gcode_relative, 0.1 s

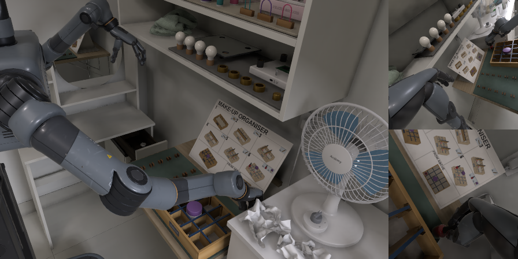R 698 -312 860, 17 -24 -96, 89 46 4, 6, tips 17 33 123, 24 57 125, 6 54 124, -13 40 64. L 430 302 1213, 0 0 -100, -92 39 0, 96, tips 17 13 122, 29 -106 123, 6 -107 125, -18 -107 121. Base. Camera 178 -911 1669, 36 76 -54, 92 -39 6

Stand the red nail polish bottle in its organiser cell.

T1 G91 G1 X0.1 Y-0.1 Z3.2 A0.0 B0.0 C0.0 S0.0
T1 M100 (index) 0.1 -0.9 -0.5
T1 M100 (middle) 0.0 -1.5 -0.5
